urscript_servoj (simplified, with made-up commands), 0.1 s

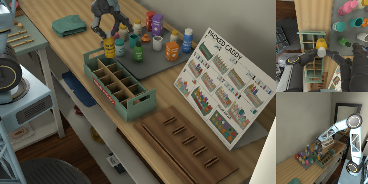R joints 18 11 23 125 -8 42 21, 557 19 1010, 5 -1 -100, 98 -19 5, 21, tips 0 -24 175, 30 104 173, 0 20 177, -30 98 175. Torso joints 462. Base. Camera -223 -967 1778, 52 53 -67, 72 -70 0
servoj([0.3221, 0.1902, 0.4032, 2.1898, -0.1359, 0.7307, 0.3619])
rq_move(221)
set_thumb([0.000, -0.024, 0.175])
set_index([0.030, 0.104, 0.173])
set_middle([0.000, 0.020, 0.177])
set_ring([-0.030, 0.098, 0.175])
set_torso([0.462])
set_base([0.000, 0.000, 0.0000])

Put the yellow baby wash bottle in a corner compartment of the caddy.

servoj([0.3090, 0.1888, 0.4093, 2.2149, -0.1323, 0.7165, 0.3742])
rq_move(245)
set_thumb([0.000, -0.001, 0.166])
set_index([0.030, 0.103, 0.173])
set_middle([0.000, -0.015, 0.160])
set_ring([-0.030, 0.095, 0.175])
set_base([0.000, 0.000, 0.0002])
